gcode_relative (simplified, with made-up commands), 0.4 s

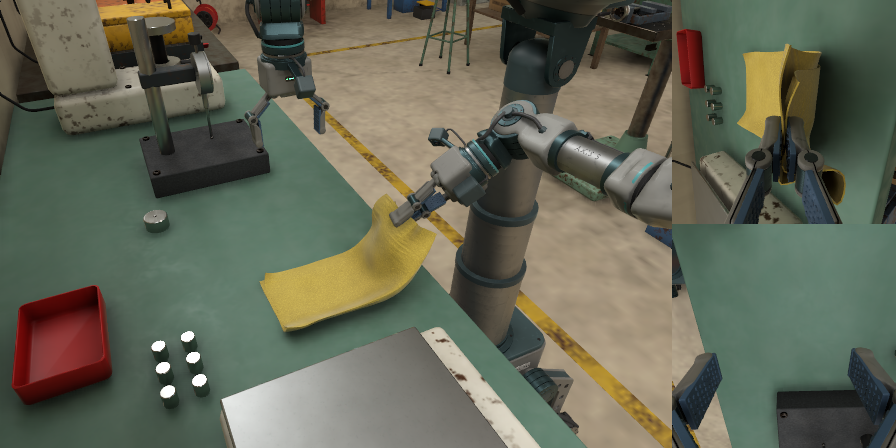R 466 -42 191, 0 0 -100, 100 3 0, 96. L 344 131 103, 74 -20 -64, -66 -2 -75, 3. Base. Camera 687 670 560, -32 -74 -60, -92 40 -1

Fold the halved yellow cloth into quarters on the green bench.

T2 G91 G1 X44.0 Y1.0 Z21.5 A-0.5 B15.0 C-0.1 S0.0
